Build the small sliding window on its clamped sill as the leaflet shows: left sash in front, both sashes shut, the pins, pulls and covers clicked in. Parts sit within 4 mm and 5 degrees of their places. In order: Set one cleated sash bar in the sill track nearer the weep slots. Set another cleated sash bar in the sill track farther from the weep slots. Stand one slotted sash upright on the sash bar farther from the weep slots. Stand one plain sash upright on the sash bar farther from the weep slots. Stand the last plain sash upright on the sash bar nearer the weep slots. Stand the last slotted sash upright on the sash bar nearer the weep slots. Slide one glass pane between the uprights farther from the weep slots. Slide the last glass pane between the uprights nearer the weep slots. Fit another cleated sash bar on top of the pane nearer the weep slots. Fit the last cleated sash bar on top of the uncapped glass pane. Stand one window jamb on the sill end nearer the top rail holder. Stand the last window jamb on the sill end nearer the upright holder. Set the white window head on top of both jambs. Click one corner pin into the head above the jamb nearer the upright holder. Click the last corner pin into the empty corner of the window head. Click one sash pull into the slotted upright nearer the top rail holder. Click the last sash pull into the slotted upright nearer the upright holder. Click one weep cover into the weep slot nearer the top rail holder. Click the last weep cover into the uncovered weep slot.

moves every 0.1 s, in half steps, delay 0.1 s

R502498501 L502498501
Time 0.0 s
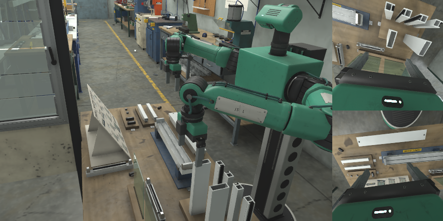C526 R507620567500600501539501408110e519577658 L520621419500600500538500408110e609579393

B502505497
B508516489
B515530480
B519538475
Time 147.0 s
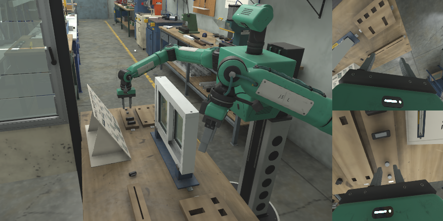C526 R438680624500600501405500469032e509600679 L529600403477597492463484408072e627579390

R504542499
R502538501
R502522501
R502506501499502502500
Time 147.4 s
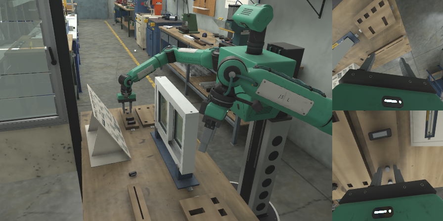C526 R438689624500600501405501468032e508603677 L529600403477597492463484408072e627579390

R502498501
hold
hold
R502498501500500500476
hold
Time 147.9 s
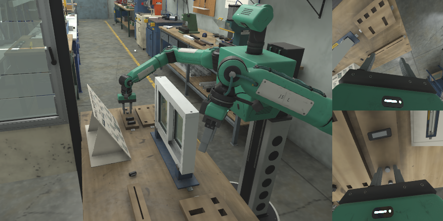C526 R439689624500600501405500469032e508603677 L529600403477597492463484408072e627579390

hold
hold
hold
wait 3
R502480501
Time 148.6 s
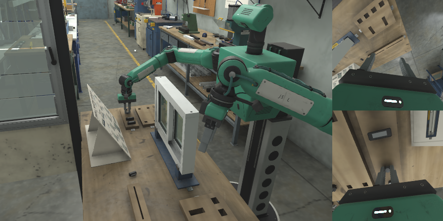C526 R439689624500600501405500469014e508603677 L529600403477597492463484408072e627579390

R502462499
R508452486
R517452467e491482494
R527444445
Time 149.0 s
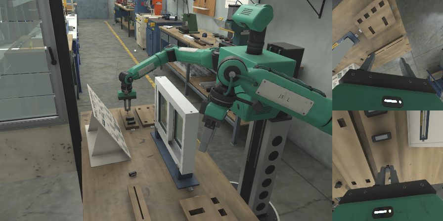C526 R439682621500600501405500469014e509601678 L529600403477597492463484408072e627579390

R533434428
R538432419
R539432415
R539432415
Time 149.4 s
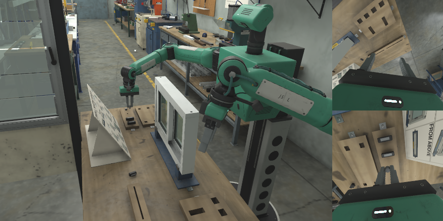C526 R446668606499600501405500469014e506597676 L529600403477597492463484408072e627579390

R539432415499498498500
R539434415e465476460
R539436415e465472454
R541436415
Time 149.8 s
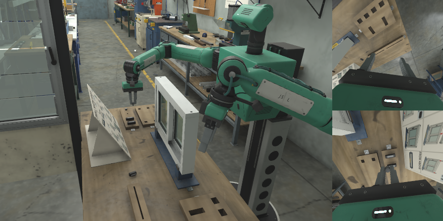C526 R454654588500600501405500469014e500593669 L529600403477597492463484408072e627579390

R541436414500500500500
R541438414
R541440414
R543442414
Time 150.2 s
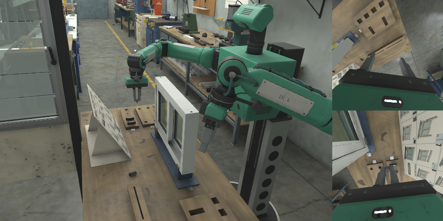C526 R462641569499600501405500469014e493588658 L529600403477597492463484408072e627579390

R544442412e468466425
R544444412
R544444412
R545446413
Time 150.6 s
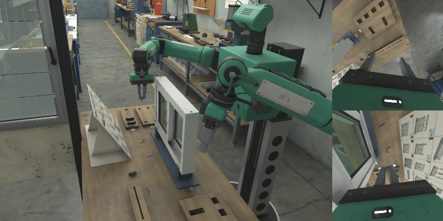C526 R470629550499600501405500469014e486581643 L529600403477597492463484408072e627579390

R546448411
R548450411
R548450411
R548452411e498462406
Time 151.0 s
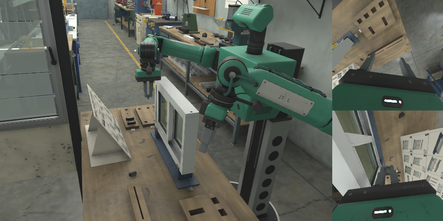C526 R480619530499600501405500469014e482575625 L529600402477597492463484408072e627579390

R548452411499500502500
R550454412
R552456412
R554458411
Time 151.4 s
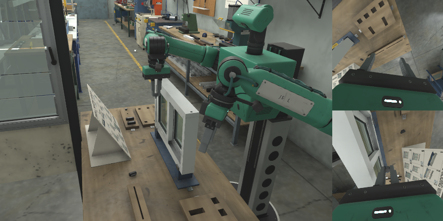C526 R490609511499600501405499469014e482567604 L529600402477597492463484408072e627580390

R556460411
R560466412
R562470413
R568476414
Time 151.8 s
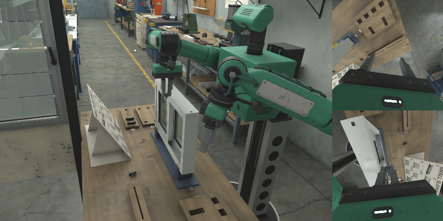C526 R501601491498600501405499469014e487561584 L529600402477597492463484408072e627579390

R573482420
R575492426
R574500437
R560506454
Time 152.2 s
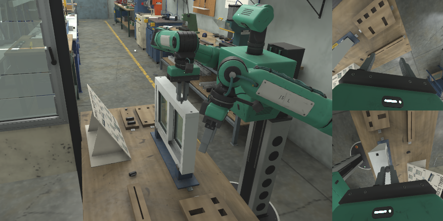C526 R516599474498600501405499469014e495558565 L529600402477597493463484408072e627579390

R542508474
R521504491
R508500500
hold
